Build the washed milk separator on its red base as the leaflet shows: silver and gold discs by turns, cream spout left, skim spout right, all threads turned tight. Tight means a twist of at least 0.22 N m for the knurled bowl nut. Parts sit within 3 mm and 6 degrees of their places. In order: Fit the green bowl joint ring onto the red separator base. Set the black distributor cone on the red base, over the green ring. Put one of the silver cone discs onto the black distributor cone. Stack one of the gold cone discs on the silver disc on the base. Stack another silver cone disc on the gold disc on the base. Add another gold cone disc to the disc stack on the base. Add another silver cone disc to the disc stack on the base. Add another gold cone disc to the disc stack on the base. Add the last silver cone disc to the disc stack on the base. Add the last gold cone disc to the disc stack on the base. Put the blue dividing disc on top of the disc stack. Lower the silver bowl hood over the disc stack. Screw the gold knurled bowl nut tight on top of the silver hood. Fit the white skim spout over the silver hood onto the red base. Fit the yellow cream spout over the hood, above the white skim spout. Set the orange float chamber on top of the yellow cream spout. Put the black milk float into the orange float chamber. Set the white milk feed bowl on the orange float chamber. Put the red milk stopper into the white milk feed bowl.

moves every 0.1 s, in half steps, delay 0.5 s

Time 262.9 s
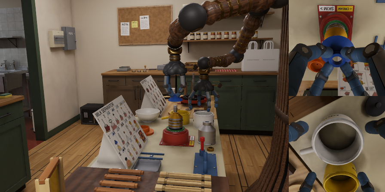C511 R592611693500600500401500485147t500417679i583500679m500584679r417500679e667534765 L539577624500600499555499417028t500524678i524500678m500477678r476500678e546484523

L501504498
L501514496
L503526497
L503534497
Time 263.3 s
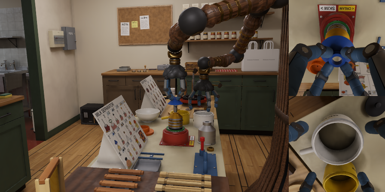C511 R592611693500600500401500485147t500417679i583500679m500584679r417500679e667534765 L539581625500600500555500417028t500524678i524500678m500477678r476500678e547487524

L503536497i491501496m501508496e502514505
L501532498
L502532501
L503536499
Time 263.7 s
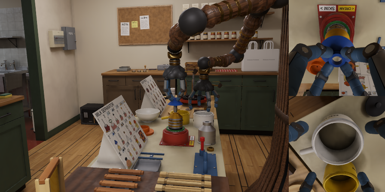C511 R592611693500600500401500485147t500417679i583500679m500584679r417500679e667534765 L539583625500600499555499417028t500524678i524500678m500477678r476500678e547488524

L503532499
L501524498
L503514499
hold
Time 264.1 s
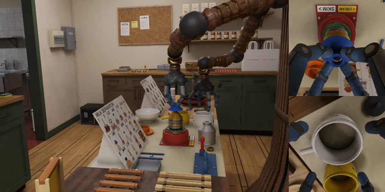C511 R592611693500600500401500485147t500417679i583500679m500584679r417500679e667534765 L539590624500600499555499417028t500524678i524500678m500477678r477500678e548491525

hold
hold
Lt500497498i495500498m500504498r505500498
Lt500499500i499500500m500501500r501500500
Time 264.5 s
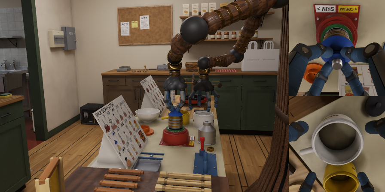C511 R592611693500600500401500485147t500417679i583500679m500584679r417500679e667534765 L539598624500600499555499417028t500524678i524500678m500477678r477500678e549496526

Lt500501500i501500500m500499500r499500500
Lt500502500i502500500m500498500r498500500
Lt500502500i502500500m500498500r498500500
Lt500503500i503500500m500497500r497500500
Lt500508500i509500500m500491500r491500500
Lt500512500i513500500m500487500r487500500
